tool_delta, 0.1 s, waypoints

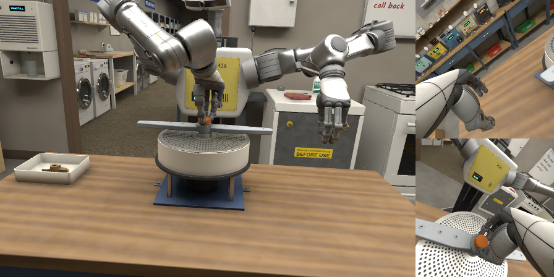R 1 211 831, 0 100 1, 37 -1 93, 24, tips 15 29 134, 27 70 136, 6 68 135, -11 46 60. L 318 230 784, 0 100 0, 6 0 100, 58, tips 13 -14 134, 25 -88 136, 7 -88 136, -11 -43 71. Base. Camera 1245, 1 31 95, 100 -4 0

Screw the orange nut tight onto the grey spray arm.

R503500499501499547486t503537485i495479493m499485493r500499500 L501500500501500501499t500500500i500500500m500500500r500500499 B500500499
